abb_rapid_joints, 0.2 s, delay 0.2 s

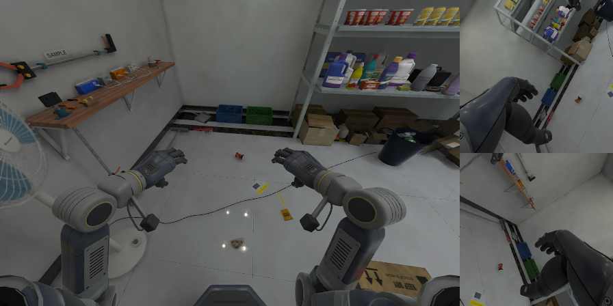R joints 11 19 4 138 33 -93 -36, 441 -178 915, 57 0 -82, 67 57 47, 80, tips 15 0 124, 21 94 125, 4 94 125, -13 94 122, -27 93 108. L joints 61 27 -50 138 40 -80 -20, 441 179 914, 58 0 -82, -67 57 -47, 75, tips 15 -2 124, 21 -92 125, 4 -92 126, -13 -92 122, -27 -94 107. Torso joints 424. Base. Head 0 42. Camera 114 0 1292, 74 0 -67, 0 -100 0
T_ROB_R: MoveAbsJ [11.1,18.5,4.0,137.8,33.4,-92.8,-35.5], vmax, fine, tool0;
T_ROB_R: g_MoveTo 79.6;
T_ROB_R: Set_thumb [15.1,-0.5,124.4];
T_ROB_R: Set_index [21.5,94.1,125.4];
T_ROB_R: Set_middle [4.0,94.0,125.2];
T_ROB_R: Set_ring [-12.7,94.2,121.9];
T_ROB_R: Set_little [-27.2,93.1,107.7];
T_ROB_L: MoveAbsJ [61.1,27.2,-50.4,137.7,40.3,-80.4,-19.6], vmax, fine, tool0;
T_ROB_L: g_MoveTo 75.2;
T_ROB_L: Set_thumb [15.3,-1.7,124.2];
T_ROB_L: Set_index [21.2,-92.0,125.3];
T_ROB_L: Set_middle [4.1,-91.8,125.5];
T_ROB_L: Set_ring [-12.9,-92.4,121.9];
T_ROB_L: Set_little [-27.4,-94.1,107.4];
Set_torso [423.8];
Set_base [0.0,0.0,0.0];
Set_head [0.0,42.1];

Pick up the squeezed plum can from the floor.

T_ROB_R: g_MoveTo 80.1;
T_ROB_R: Set_thumb [15.3,-0.7,124.4];
T_ROB_R: Set_index [21.4,93.6,125.3];
T_ROB_R: Set_middle [4.0,93.7,125.2];
T_ROB_R: Set_ring [-12.7,94.1,121.8];
T_ROB_R: Set_little [-27.7,95.0,107.0];
T_ROB_L: g_MoveTo 74.8;
T_ROB_L: Set_thumb [15.4,-2.2,124.2];
T_ROB_L: Set_index [21.2,-92.1,125.3];
T_ROB_L: Set_ring [-12.9,-92.5,121.9];
T_ROB_L: Set_little [-27.4,-94.9,107.1];
Set_base [63.9,4.6,-2.1];
Set_head [-0.1,42.0];
